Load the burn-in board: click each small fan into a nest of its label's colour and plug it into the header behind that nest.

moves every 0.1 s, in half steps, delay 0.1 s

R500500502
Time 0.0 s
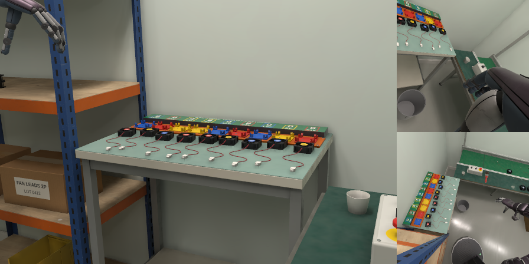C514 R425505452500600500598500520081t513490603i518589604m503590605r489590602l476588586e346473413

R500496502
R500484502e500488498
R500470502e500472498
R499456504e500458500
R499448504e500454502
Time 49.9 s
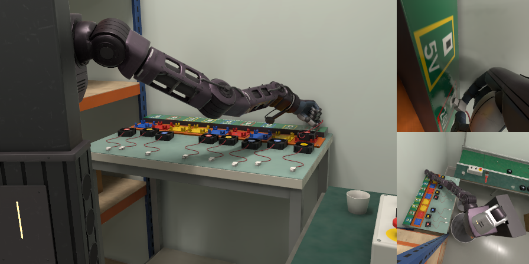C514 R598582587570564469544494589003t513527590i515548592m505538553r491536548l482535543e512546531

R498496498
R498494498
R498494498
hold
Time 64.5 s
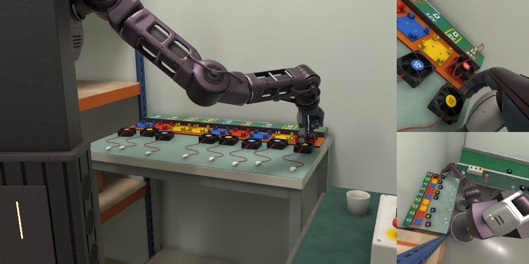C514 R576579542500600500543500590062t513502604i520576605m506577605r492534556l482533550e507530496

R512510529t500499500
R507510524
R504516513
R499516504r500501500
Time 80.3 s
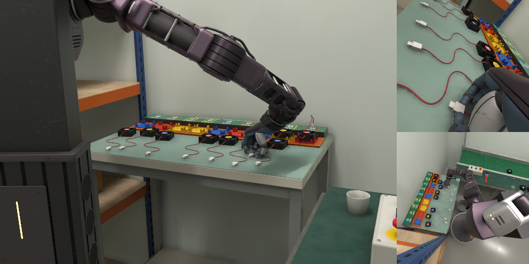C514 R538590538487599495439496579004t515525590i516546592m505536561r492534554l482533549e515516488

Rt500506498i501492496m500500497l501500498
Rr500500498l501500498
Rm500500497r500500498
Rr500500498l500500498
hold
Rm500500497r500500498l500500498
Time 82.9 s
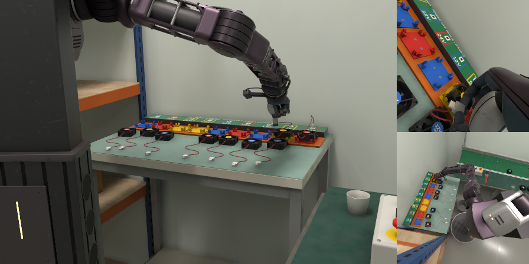C514 R560574565517598505522491597004t515526590i515547593m506537555r492535550l482534545e521503488

R528502544496534479500
R531502547495532476500i501494497
R536504554493532474500t500503498r500500499l501501499
R540508563491526472500t500504498i501493496m500500499
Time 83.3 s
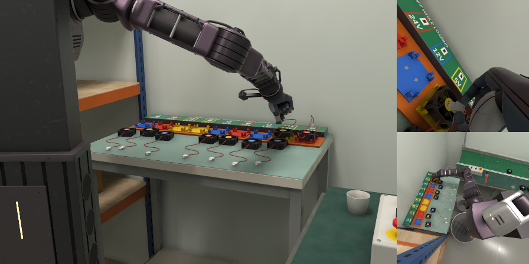C514 R567574574532595496541489590004t515526590i515547593m506537555r492535549l482534545e517515496

R548512575488516471500t500505498m500500498r500500498
R549516579487508473500t500506497i502492495l500501499
R546520577489502475500r499501498
R534522564491500482500m500500499
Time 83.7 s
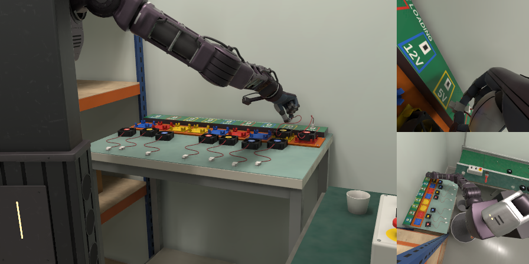C514 R577577589548587486547488587004t515526590i516546592m506537554r492536548l482535543e513523519

R522520543
R512514523
hold
Rt500504498i499494497
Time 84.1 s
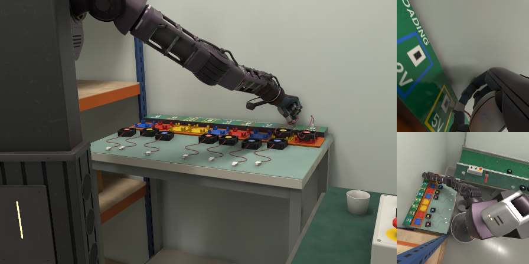C514 R581580596551585485546488588004t515526590i517546592m506537553r491536547l482535543e509523532

Rt500502499i499496498m500500501r500500501l500499500
Rm500500502r500499502l500499501
R498498500
Rm500500502l501499501
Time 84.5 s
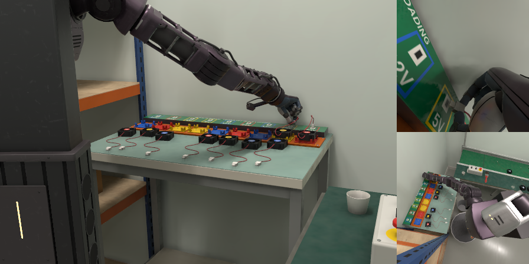C514 R581580596551584485546488588004t515526590i515547593m506537554r491535549l482534544e509524532

R498500500500498498500
R500500500500496498500
R502502498502494498500
R502502498
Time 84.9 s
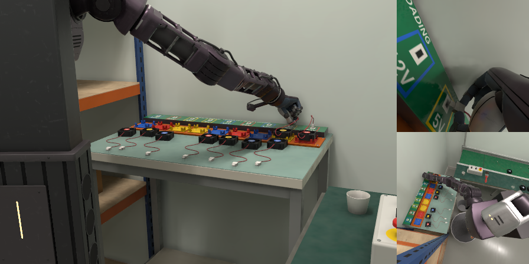C514 R582581596552584487544487589004t515526590i515547593m506537556r491535549l482534545e509523532

R498504498
R496502501
R496502501
R494500501
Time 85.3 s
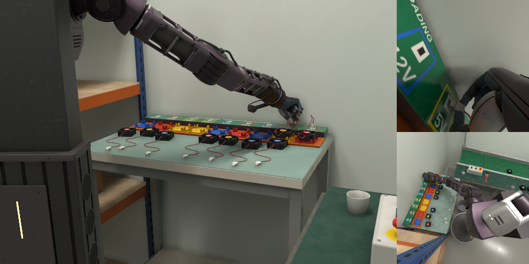C514 R582582596553584487543487589004t514526590i515547593m506537556r491535549l482534545e509523533

hold
hold
Ri501494497
Rt501503498
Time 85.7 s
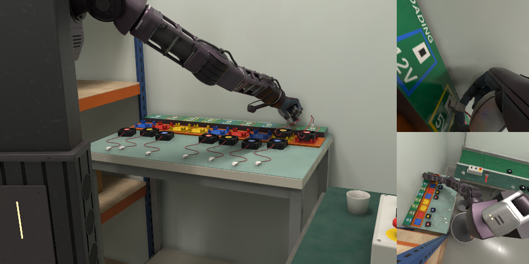C514 R581582596552584487543486589004t514526590i515547593m506537556r491535549l482534545e509524532

Rt501504498i502493496m500500499r500500499l500501499
Rt501505498i502492496m500500498r500501499
R496500501t501506497i501492495r500501498
R493500503m500500498
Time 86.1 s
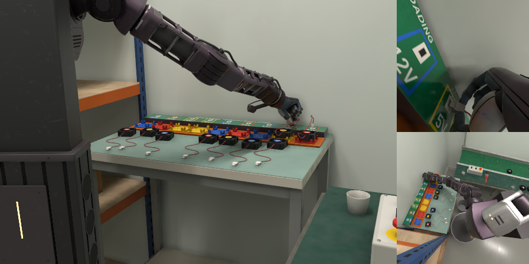C514 R581582596552584487543487589004t514526590i516547592m506537554r491536548l482535544e509524533

R489498502l500500499
R487496504
R487496504
R487498505
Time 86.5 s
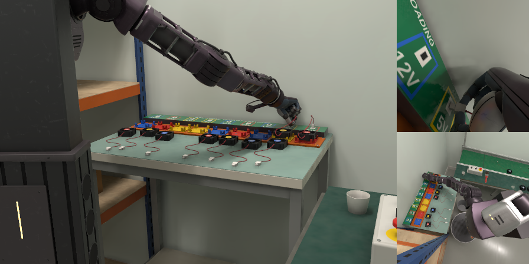C514 R580581597553584487543487589004t514526590i515547592m506537553r491536547l481535543e509524531

R487500505
R487500505
R489502504
R493502503
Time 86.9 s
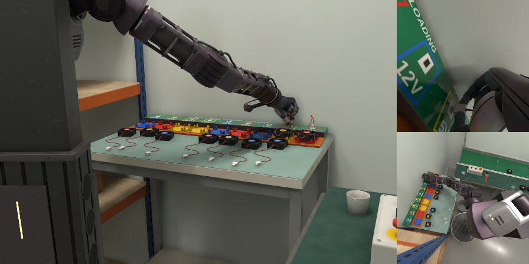C514 R578581597553584487543486589004t514526590i515547592m506537553r491536547l481535543e508525531

Rt501507497i502490495
R498504500
hold
hold
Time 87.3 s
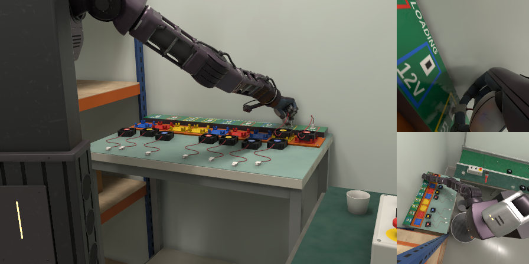C514 R578582597553584487543486589004t514526590i515547593m506537553r491536547l481535543e508525531

hold
hold
R500502500504500509500
R500502498509500516500t502513494i503485490m500500501r500500501l501500501
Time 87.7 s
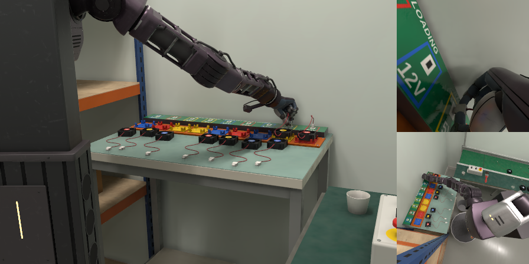C514 R578582598551585488543486589004t513526590i515547593m506537553r491536547l481535543e508525531

R500500498507500514500t504521488i505478483
Rt504525484i506475478
R498502500502500502500r500500499
R498504500502500500500t504526483i506475477m500500499l500500499
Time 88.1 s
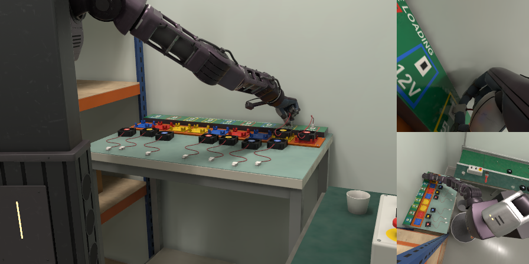C514 R578582597545589491544486589003t514526590i516547593m506537554r491536548l482535544e509523531

R498510500502500498500
R496514499502500498500t505526482
R496518499502500498500
R498516500502500498500
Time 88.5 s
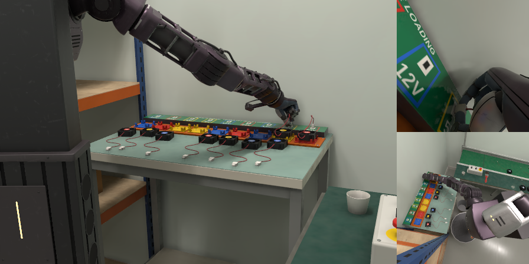C514 R578583597546588493544484588003t514527590i515547593m506537553r491536547l482535543e509524531

R498516500502500498500
R498518500
hold
hold
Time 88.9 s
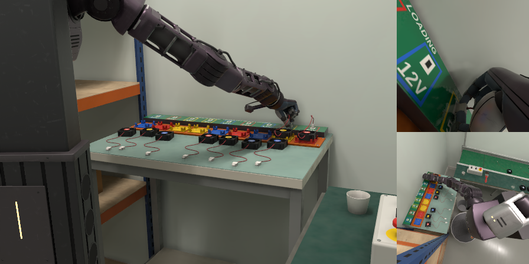C514 R578583597547588495544482588003t513528590i515548593m506537553r491536547l482535543e508524532

R498510502
R500506502
R500504502
hold
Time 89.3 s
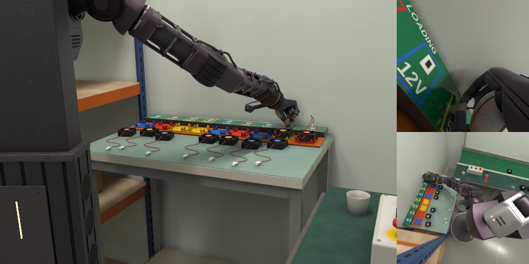C514 R578583597547588494544483588003t513528590i515548593m506537553r491536547l482535543e509525531

hold
R498502502t505525484i506474478
R498500500498500502500t504519489i505479483m500500502r500500501l500500501
R498498500t502507497i501493494m500499506r500499503l500499503
R498498500498500502500t501498500i499505497m500500507r500498507l501498506
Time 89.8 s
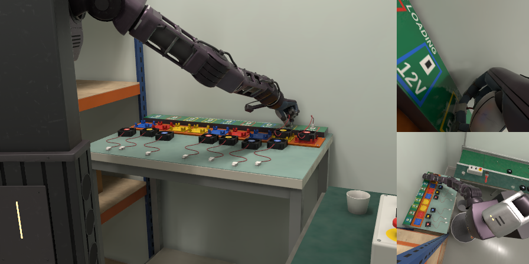C514 R578583597546589493544484588003t513527590i515548594m506537554r491536548l482535543e509524530

R498496500498500500500t501497501i499507498m500501507l501499504
R496492499t501497501i499507499m499500507
R496482499t501497500r500500502l500500501
R496468499t501499500i500501500m499500504r500500502l500500501
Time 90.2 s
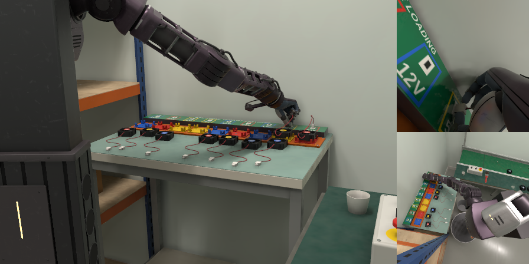C514 R578582597546588492544485588009t514524591i515555591m505537562r492534554l482533548e510524529

R488452498501500504500i500500501m500500501l500500501
R479442494500500508500t500501500i500499501m500500499l500500501
R476446485502498519500l500500501
R478454477504496531500
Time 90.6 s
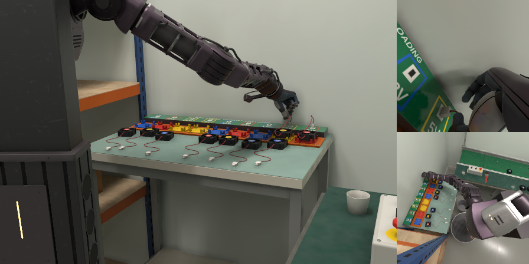C514 R575573596543590493544486588009t515524591i515555592m505536564r492534556l482533549e514521521

R476462467506494540500m500500499
R468464457506492542500
R455468442506492540500
R441472429505494536500
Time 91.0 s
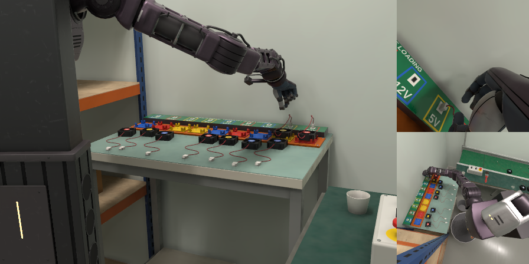C514 R570566590518598498543494590008t515525590i515554592m505536562r492534556l482533550e520511510

R431482419504496529500e500480400
R424492413502498521500
R425506409
R426514410
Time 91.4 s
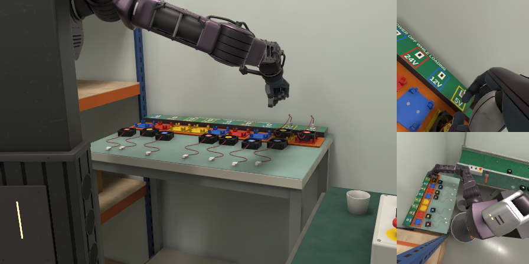C514 R555563574501600500541499591008t515525590i515554592m505536562r492534556l482533550e518511489

R432522415
R438530424
R452532443
R466528465
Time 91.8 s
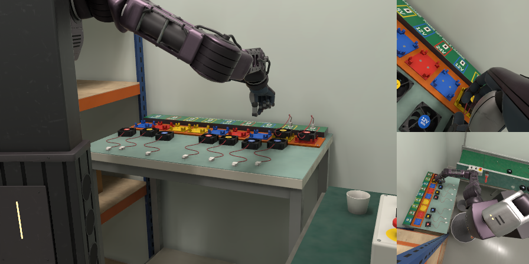C514 R542568557501600500541500591008t515525590i515554592m505536562r492534556l482533550e508516473

R483516484
R493508494
hold
hold
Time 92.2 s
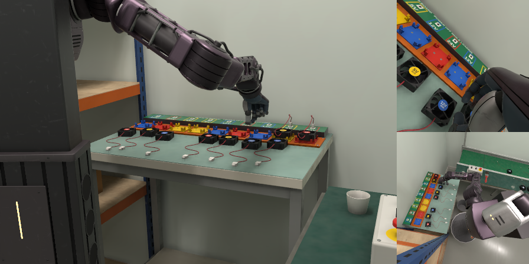C514 R540571554501600500541500591008t515525590i515554592m505536562r492534556l482533550e506517471

hold
Rt500499501i500501501
Rt500494507i499508508m500501510
Rt500482513i500520513m499510527
Rt499472512i503529510m499534539
Rt499473506i505524504m500550531
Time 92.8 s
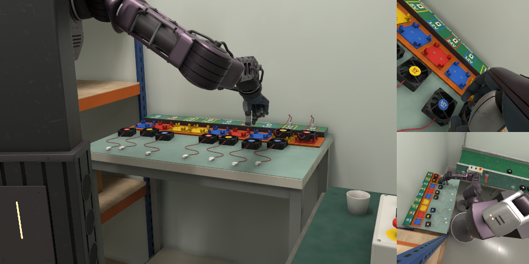C514 R540571554500600500541500591030t515513601i514570604m504540582r492534556l482533550e506517471

Rt498482500i505513499m501539514
Ri503505499m502523502
hold
hold
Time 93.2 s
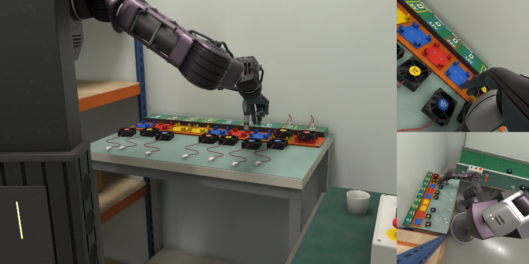C514 R540571554500600500541500591081t513490603i519587605m505587605r492534556l482533550e506517471

R499508506t500511501i500488501m500489500
R500518508i500488501
R504528513t500507501i500490500m500490500
R507536518t500504500
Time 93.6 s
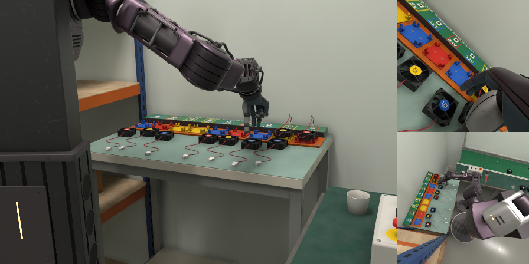C514 R540573555500600500541500591066t513499605i519577606m505578605r492534556l482533550e506519473

R508538520t500504500i501500500
R506538520t500511500i500498500m500496499r500500498l501500499
R505534517t500502500m500498500r500500499l501500500
R502528513502500500500t500499500i500500499m500501500r500500501
